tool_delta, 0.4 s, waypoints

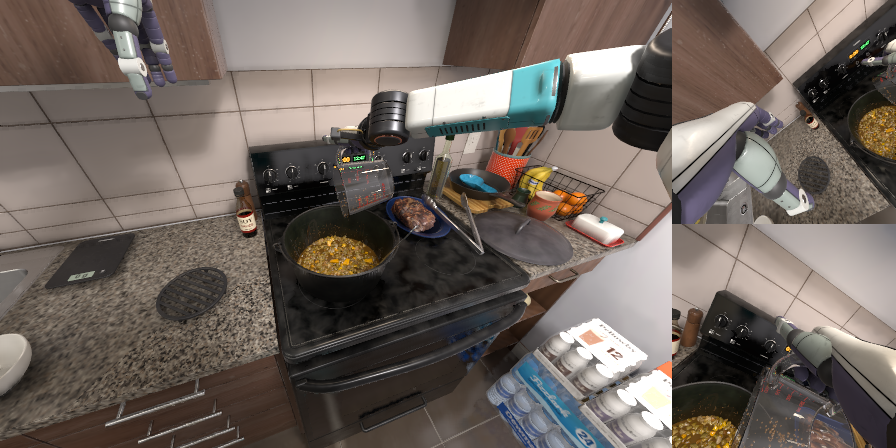R 21 241 586, -22 93 30, -14 -33 93, 0, tips 65 96 80, 21 31 64, 5 27 57, -11 25 49, -26 32 61. L -228 32 348, 0 100 0, 31 0 -95, 93, tips 15 10 122, 21 -103 119, 4 -105 123, -13 -106 119, -28 -102 98. Camera 1476, 0 60 80, 100 0 0

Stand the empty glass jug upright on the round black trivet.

R506506485499507498500t500500500i501502496m500503497r500503498l499500497 L499501500
